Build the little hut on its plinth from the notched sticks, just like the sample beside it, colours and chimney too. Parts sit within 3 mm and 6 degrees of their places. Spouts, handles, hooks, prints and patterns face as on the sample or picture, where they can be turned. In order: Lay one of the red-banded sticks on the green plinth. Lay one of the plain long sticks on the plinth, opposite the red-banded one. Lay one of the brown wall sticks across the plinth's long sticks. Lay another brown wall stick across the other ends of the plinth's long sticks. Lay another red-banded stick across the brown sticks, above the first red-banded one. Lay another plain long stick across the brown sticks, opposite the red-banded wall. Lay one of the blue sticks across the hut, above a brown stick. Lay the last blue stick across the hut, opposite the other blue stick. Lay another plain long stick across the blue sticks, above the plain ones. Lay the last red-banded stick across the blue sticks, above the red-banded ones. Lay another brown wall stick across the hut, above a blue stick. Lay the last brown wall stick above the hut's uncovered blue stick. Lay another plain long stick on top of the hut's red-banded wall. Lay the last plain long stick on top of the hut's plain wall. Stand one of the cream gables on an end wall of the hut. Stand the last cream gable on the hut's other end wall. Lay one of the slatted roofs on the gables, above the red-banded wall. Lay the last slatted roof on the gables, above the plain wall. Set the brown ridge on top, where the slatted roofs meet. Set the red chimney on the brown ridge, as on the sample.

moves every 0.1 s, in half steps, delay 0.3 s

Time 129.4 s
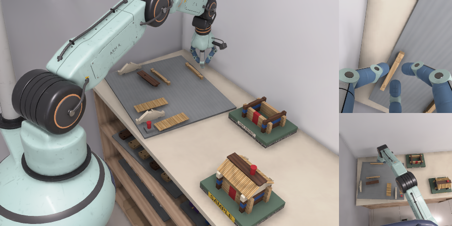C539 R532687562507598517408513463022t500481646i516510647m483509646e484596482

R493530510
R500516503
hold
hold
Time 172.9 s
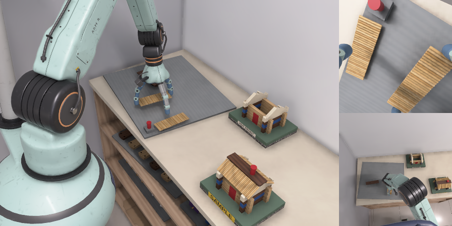C539 R491694504508599485460517590141t500424647i568541645m431541645e468559469

R560486480506536495500
R562486479506536495500i491497503
R562486479508536497500m509498503
R563486480508538497500m510498503
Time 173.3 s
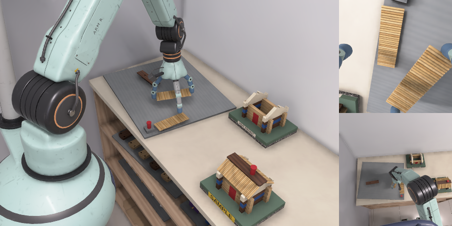C539 R505687500507599489486512598139t500424647i568539646m432538646e473556462

R562486479508538497500i490497502
R560486480508536497500m511498502
R560486480508536497500
R562486479508536497500i489498502
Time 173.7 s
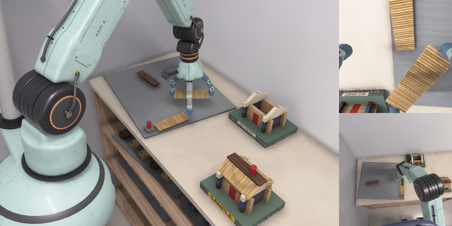C539 R517685496507599492510507599138t500424647i568538646m432538646e479556457

R562486479508536497500m511499503
R561486482509536498500m512499503
R561486482507538500500i488499503
R562486479507538500500
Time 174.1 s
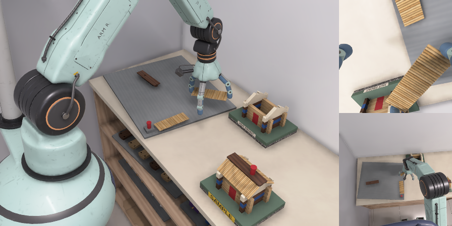C539 R532681492507600497541500591138t500424647i568537646m433538646e484556452

R563486478507538500500i488499503m513498503
R563488478507536500500i487499503
R568492477507534500500m514498503
R572498476507526500500
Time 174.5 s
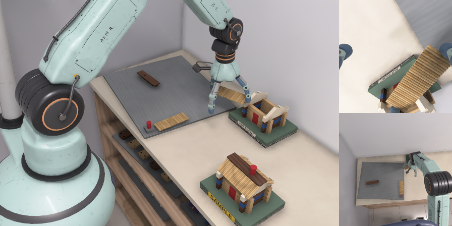C539 R546678488507600500565495576138t500424647i567538646m432538646e489558449

R564506479504518499500i486499503
R540516487m515498503
R518516494500502500500
R504508499i485498503
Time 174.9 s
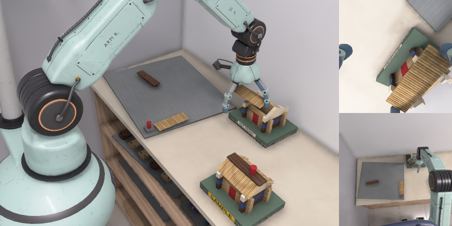C539 R558676484507600503580492559138t500424647i567538646m432538646e496563445

Rm516498503
R500500500
hold
R500502500i484497503m517497503
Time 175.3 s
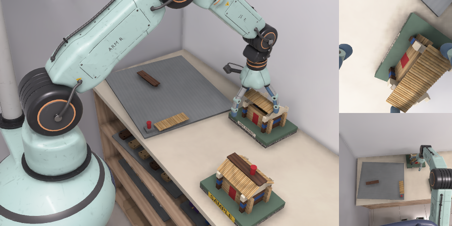C539 R566679482507600504584492554138t500424647i567539646m432538646e500567445

R503508500
R504514502
R503514500
R500512500i483497504m517498503
R500510500i482497504m518498503
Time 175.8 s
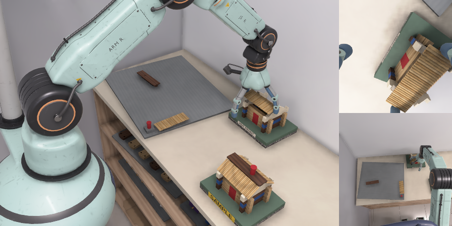C539 R567680482507600504584492554138t500424647i568539646m433538646e500567445

R501508502
R501506502
R501506502i481496504
hold
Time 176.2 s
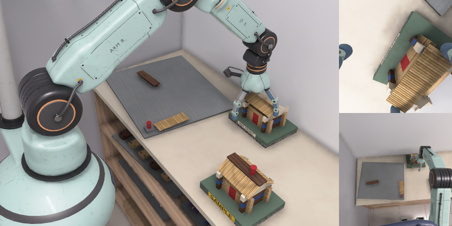C539 R567683482507600504584492554138t500424647i568539646m433538646e501569445

Ri480496504
Rm519498503
hold
Ri508504497m493504497
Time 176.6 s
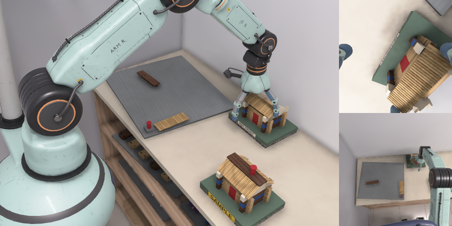C539 R567684482507600504584492554138t500424647i567539646m433538646e501570446

Ri510506496m490506496
Ri513507494m488506495
Rm492504497
Ri504502499m497502500
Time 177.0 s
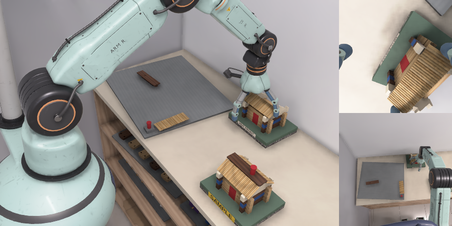C539 R567684482507600504584492554141t500424647i570540646m431540645e501570446

Ri500500501
hold
hold
Ri499500501
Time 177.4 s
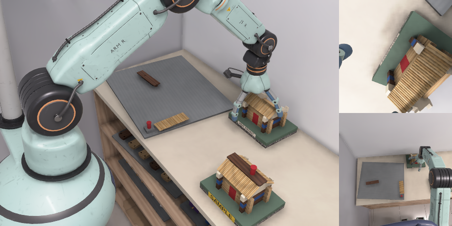C539 R567684482507600504584492554142t500424647i580546641m421545642e501570446

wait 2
R497478500i499500500
R491458502500502500500
R463458508501512502500
R437472512501524502500
R432488513502532503500
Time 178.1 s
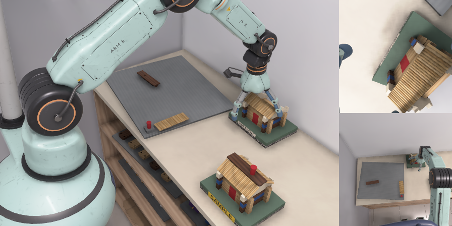C539 R567682482507600504584492554142t500424647i579545643m422545643e501569445

R442504513502534506500
R451512512502536506500
R453512510501536504500
R454512509502536503500
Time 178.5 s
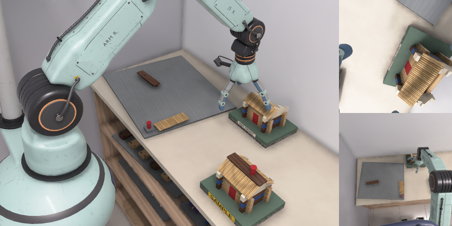C539 R556676484507600504591492541142t500424647i578545643m422545643e493560445

R453514510504536505500
R453514510502536506500
R454514509501534504500
R453516510501536504500
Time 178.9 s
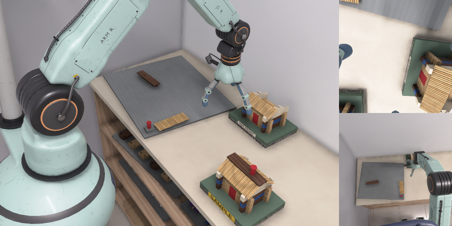C539 R545678486505600504599495514142t500424647i578545643m422545643e490557447

R452514509501536504500
R453514510501536504500
R454514509501534504500
R453514510501534504500
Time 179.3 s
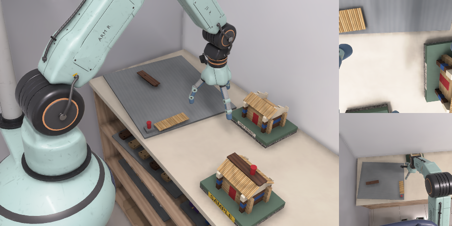C539 R535681488503600504599498487142t500424647i578545643m422545643e486556448

R453514510501536504500
R453516510501538504500
R453516508501536504500
R454514509501534504500
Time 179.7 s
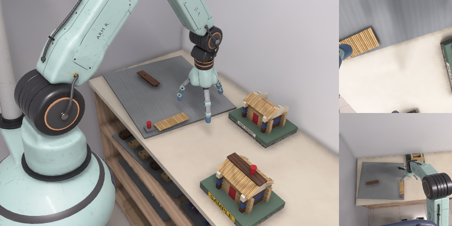C539 R524684490501600504592501461142t500424647i578545643m422545643e483555450

R454514509499536506500
R451518512499536506500
R451522512501536504500
R447530510500530503500
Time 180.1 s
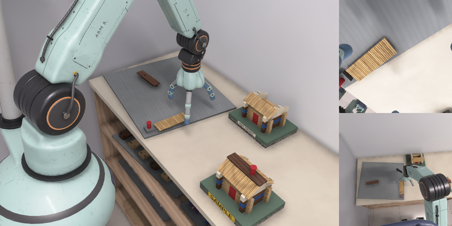C539 R514688492499600504578503437142t500424647i578545643m422545643e480554453

R450534510500524503500
R463532508500514503500
R481524504501506502500
R493514500
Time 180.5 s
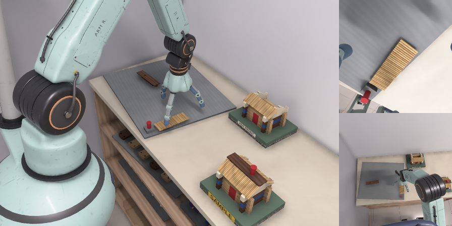C539 R503693494497600504559505419142t500424647i578545643m422545643e478555457

R498504501500500500500
R500500500
hold
R500502500
